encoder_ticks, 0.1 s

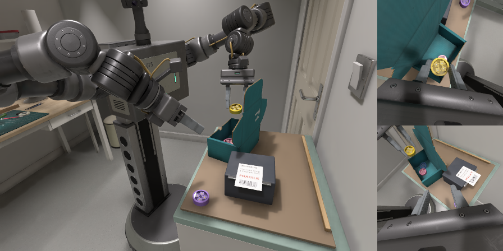R joints 127 69 -108 128 -47 20 -81, 465 -253 208, 30 64 -71, 90 -43 0, 51. L joints 113 18 -91 115 -65 10 -56, 466 3 165, 14 -38 -92, -94 -34 -1, 43. Torso joints 695. Base. Camera 736 -605 431, -56 69 -45, 80 59 -8
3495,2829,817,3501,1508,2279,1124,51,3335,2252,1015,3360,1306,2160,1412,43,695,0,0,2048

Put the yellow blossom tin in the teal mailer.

3494,2829,817,3501,1508,2279,1124,51,3284,2199,998,3318,1337,2109,1365,38,695,0,0,2048
